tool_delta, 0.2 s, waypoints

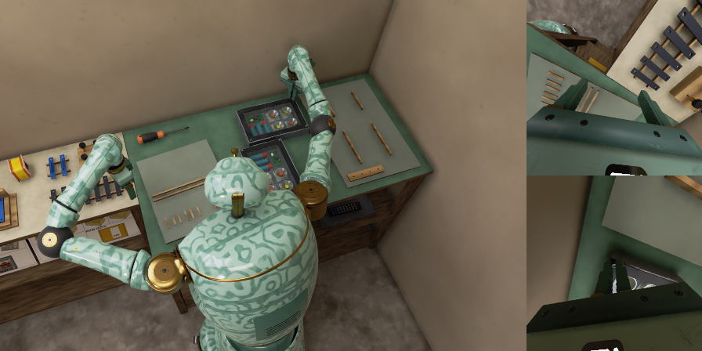R 183 1283 1196, 0 100 -1, 81 -1 -58, 8. L -403 1222 714, 0 100 0, -67 0 74, 90. Base. Camera 2138, 4 85 53, 100 -5 0

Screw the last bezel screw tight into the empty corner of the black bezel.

R500500501500500500492 L500500500 B500500500
